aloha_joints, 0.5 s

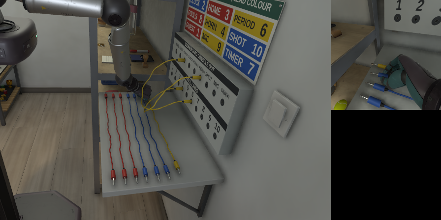R joints 0 94 29 77 -13 -28 14, 583 296 13, 0 58 -82, 100 -1 0, 0, tips 16 36 124, 17 58 125, 7 44 71, -10 40 63, -21 39 57. Torso joints 940. Base. Camera 350 -807 607, 28 81 -51, 96 -25 13
[-0.003, 1.645, 0.500, 1.337, -0.231, -0.495, 0.252, 0.00, 0.016, 0.036, 0.124, 0.017, 0.058, 0.125, 0.007, 0.044, 0.071, -0.010, 0.040, 0.063, -0.021, 0.039, 0.057, 0.940, 0.000, 0.000, 0.000]

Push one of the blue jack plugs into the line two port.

[-0.003, 1.642, 0.499, 1.340, -0.229, -0.496, 0.250, 0.00, 0.020, 0.066, 0.110, 0.022, 0.029, 0.109, 0.007, 0.044, 0.065, -0.009, 0.041, 0.057, -0.021, 0.040, 0.053, 0.940, 0.000, 0.000, 0.000]
